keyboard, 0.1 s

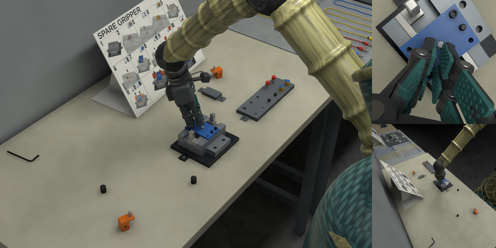R 29 1078 1355, 29 96 -1, -4 0 -100, 8. Base. Camera 1164, 0 63 78, 100 0 0

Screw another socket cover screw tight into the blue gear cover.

> z10
